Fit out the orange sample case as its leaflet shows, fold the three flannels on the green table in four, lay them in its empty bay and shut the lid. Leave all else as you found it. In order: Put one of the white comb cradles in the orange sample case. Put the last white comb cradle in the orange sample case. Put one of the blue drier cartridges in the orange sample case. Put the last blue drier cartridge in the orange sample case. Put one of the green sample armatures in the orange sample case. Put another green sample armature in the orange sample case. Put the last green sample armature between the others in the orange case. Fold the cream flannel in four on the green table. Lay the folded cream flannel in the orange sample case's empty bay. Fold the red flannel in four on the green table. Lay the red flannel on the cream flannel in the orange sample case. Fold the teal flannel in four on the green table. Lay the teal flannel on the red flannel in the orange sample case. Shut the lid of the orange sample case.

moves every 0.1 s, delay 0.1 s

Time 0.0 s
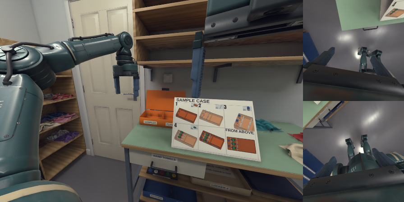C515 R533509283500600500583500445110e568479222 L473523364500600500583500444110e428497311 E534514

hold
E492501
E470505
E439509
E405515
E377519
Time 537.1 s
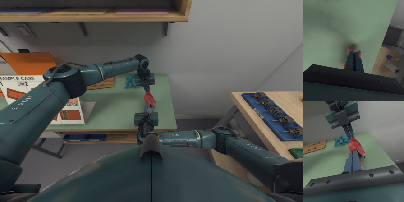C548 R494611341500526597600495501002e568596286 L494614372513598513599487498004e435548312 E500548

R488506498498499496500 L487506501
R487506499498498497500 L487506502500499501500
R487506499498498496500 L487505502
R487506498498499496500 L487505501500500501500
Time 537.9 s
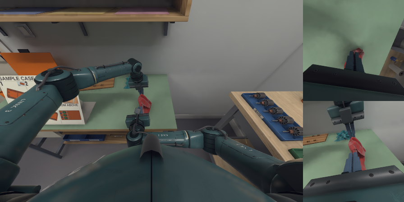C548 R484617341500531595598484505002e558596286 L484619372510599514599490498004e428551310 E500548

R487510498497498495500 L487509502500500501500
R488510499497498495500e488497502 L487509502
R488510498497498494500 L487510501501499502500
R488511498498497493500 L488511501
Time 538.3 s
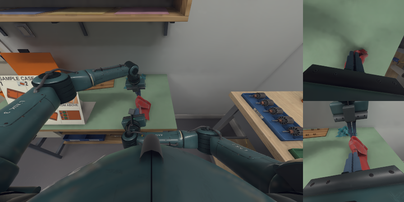C548 R479621341500534594597477508002e553596287 L479623373509599513600491498004e426552309 E500548

R488513498498497493500 L488512501500500502500
R489513498498497493500 L488512502
R488512498497497492500 L489512502501500502500
R489512498497497492500 L489512501
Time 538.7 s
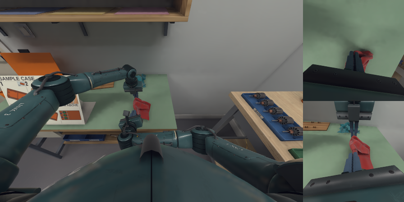C548 R474625341500536593594468512002e547595286 L474628373507599513600493498004e425555309 E500548

R490511498498497493500 L490512501501499502500
R492510498498497494500 L492511501e500501500
R493509498498497494500 L494510501500500501500
R494509498497497493500 L494509502500500501500
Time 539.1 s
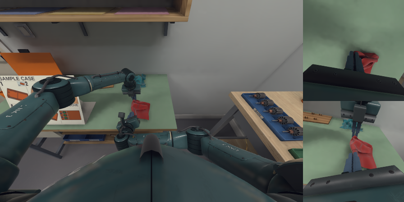C548 R471629341500538593590460516002e544595286 L471632372505599514600496499004e425556308 E500548

R493509498497497493500 L493510501
R493509499498497494500 L493510501501500501500
R494509498498497494500 L493511501501500502500
R494508498498497494500 L494510502
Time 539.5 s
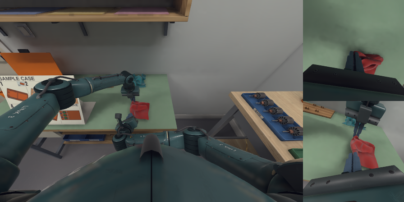C548 R468633341500540591585451521002e541595285 L468637372503599513600497499004e425558308 E500548

R496505498 L496506502
hold
L499500501
hold
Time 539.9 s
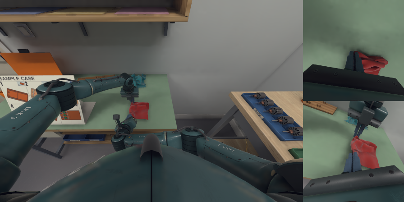C548 R467635341500542591582448523002e539594285 L467639373502599513600498499004e425559308 E500548

hold
L499503502501499501500
L498506502
L498508502501499501500
L498507503501499501505
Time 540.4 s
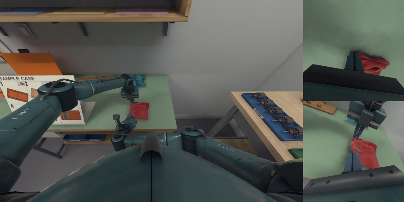C548 R467635341500542591582448523002e539594285 L466641373501599514600499500004e426560308 E500548

L498505503
L500502502501500501506
hold
L500499500500500500507
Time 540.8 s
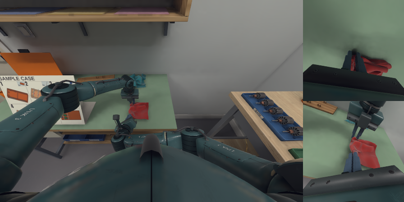C548 R467635340500542591582448524002e539595285 L466642373500599515600500500013e427560308 E500548

hold
L500499501500500500503
L501495501499503500500
L501489502499505501504
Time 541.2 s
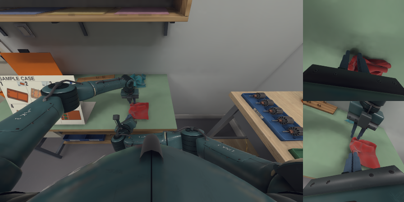C548 R467635340500542591582448524002e539595285 L466641374500599514600500499023e427560308 E500548

L500485502498506501500
L500486502498507501503
L500486502498507500500
L501486502498507500500
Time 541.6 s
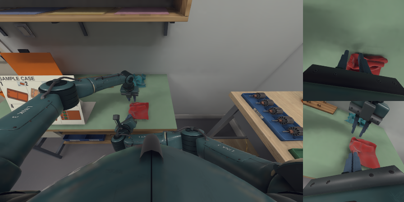C548 R467635340500542591582448524002e539595285 L466636374500599512600501491030e427558308 E500548

L504489500498510501500
L508494497498514501500
L509495495498516501500
L509495495497517501503
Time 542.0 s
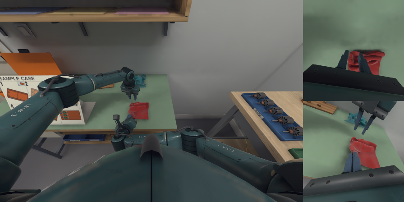C548 R467635340500542591582448524002e539595285 L469632374501600509596502472030e428556309 E500548

L509495496497517501500e507494503
L509495496497517501500
L509495495498517501500
L509495495498517501500
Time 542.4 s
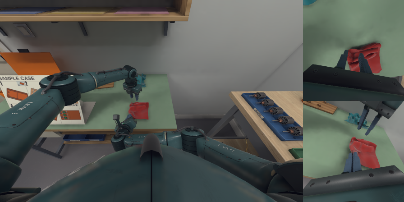C548 R467635340500542591582448524002e540594285 L472629372501600505586502449033e430554310 E500548

L509495495498517501500
L509495496497516501503
L509495495497516501500
L509495495498517501500
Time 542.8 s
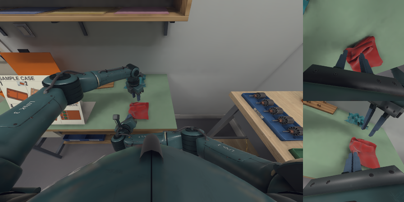C548 R467635340500542591582448524002e540594285 L476628370500600502573501432036e432553310 E500548

L509499495498517500500
L510502494499517500500
L510504493500516500500
L510504493500517500503
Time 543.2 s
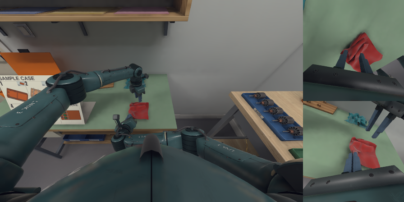C548 R467635340500542591582448524002e540594285 L480627367500600501552501415036e435553311 E500548

L510504494500517500500
L511504494500517500500
L511504493500517500500e505499501
L510503493500516500500
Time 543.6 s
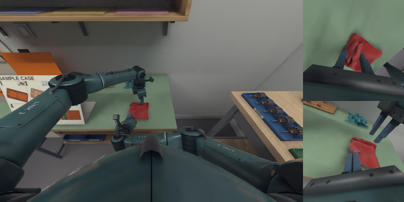C548 R467635340500542591582448524002e540594285 L484629365500600501532501405039e436554311 E500548

L510503494500516500500
L509504494500516500500
L506502496500510500500
hold
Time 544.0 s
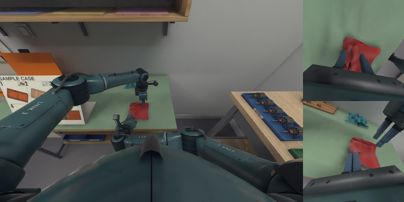C548 R467635340500542591582448524002e539595285 L488631362500600501509501400039e437555311 E500548

L500500500
hold
L500501500500499500497
L497504498501496500500
L494507496502492501500
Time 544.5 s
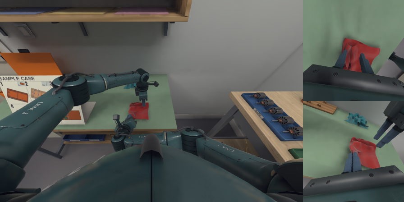C548 R467635340500542591582448524002e539595285 L488631362500600501510501401036e437555311 E500548

L492508495503490501496
L494508495503489500493
L493508495503489500500
L493509495502490501496
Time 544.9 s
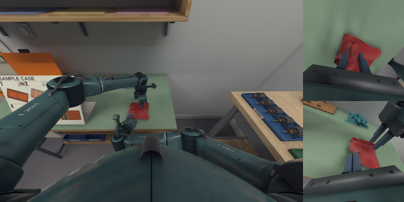C548 R467635340500542591582448524002e540595285 L485635360499600505526505404029e432556310 E500548

L492509495502489501500
L493508496503490501500e493499499
L496507497502494500500
L499506499
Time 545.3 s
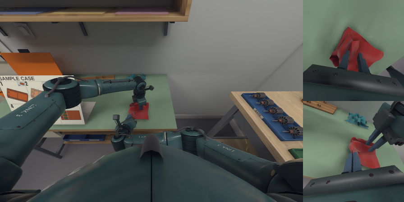C548 R467635340500542591582448524002e540595285 L482638358497600508538509408025e430556309 E500548

L500506500
L500506500
L500506500
L500506500
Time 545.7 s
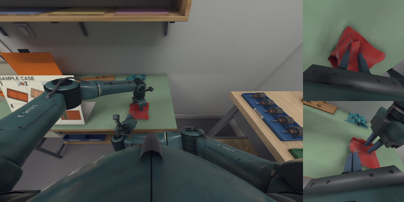C548 R467635340500542591582448524002e540594285 L482641358497600508539508408025e430558309 E500548

L500505500
L500505500
hold
hold
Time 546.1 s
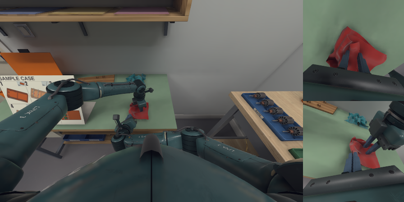C548 R467635340500542591582448524002e540594285 L482642358497600508539508408025e431559309 E500548

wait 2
L500500500500499501503
hold
L501500499500500500504
hold
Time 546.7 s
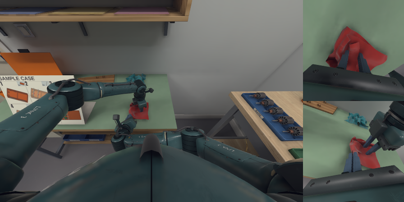C548 R467635340500542591582448524002e540595285 L482642358496600508539509408028e431559309 E500548

L500500499500500500500
L500501499
hold
L501501499
L501502499500500500503
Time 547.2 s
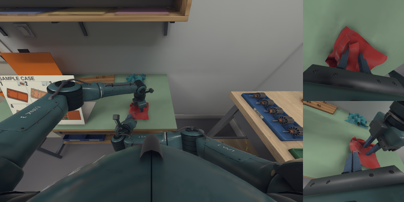C548 R467635340500542591582448524002e540595285 L482643358496600508539509408029e431559309 E500548

hold
L500502500
L500502500500500500497
hold
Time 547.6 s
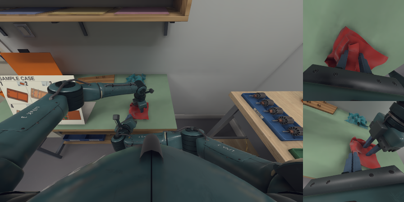C548 R467635340500542591582448524002e540594285 L482643357496600508539509408032e431559309 E500548

hold
hold
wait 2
L500501499500500500497
hold
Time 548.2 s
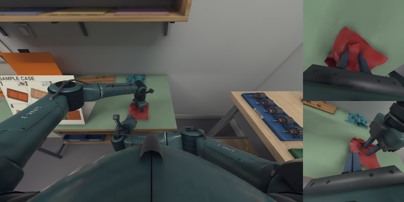C548 R467635340500542591582448524002e540595285 L483643357496600508539509408028e431560309 E500548

L500501499500500500497
L500501498
L500501498500500500497
hold
